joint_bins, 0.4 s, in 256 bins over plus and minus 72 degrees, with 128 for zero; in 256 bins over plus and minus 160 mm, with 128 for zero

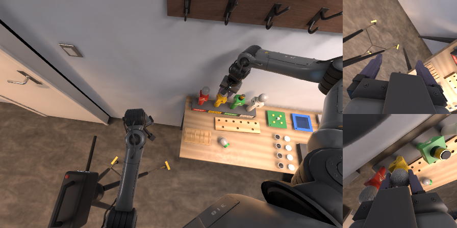R joints 59 73 -87 86 -63 -7 163, 400 -517 217, 0 0 -100, -88 -47 0, 46. L joints 15 -4 -39 90 12 -100 27, 462 -11 241, 12 0 -99, 0 -100 0, 94. Torso joints 709. Base. Camera 207 -29 966, 31 -19 -93, -53 -85 0

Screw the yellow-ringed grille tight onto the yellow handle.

131 128 124 128 129 129 127 164 128 128 128 128 128 128 128 255 128 128 128 128
